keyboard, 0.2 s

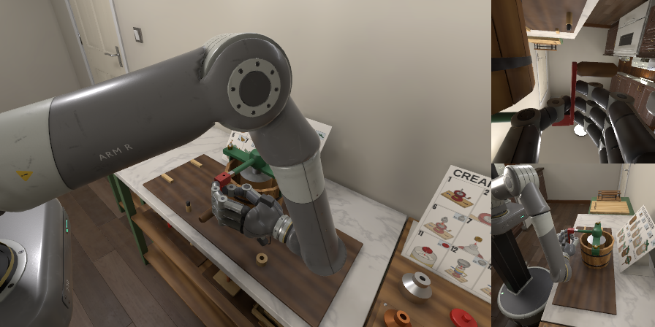R -46 428 479, -81 -1 59, -59 0 -81, 1, tips 0 -14 176, 30 10 178, 0 11 178, -30 10 179. Base. Camera 627, 2 56 83, 100 -4 0

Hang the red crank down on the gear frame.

> d9 w10 x1
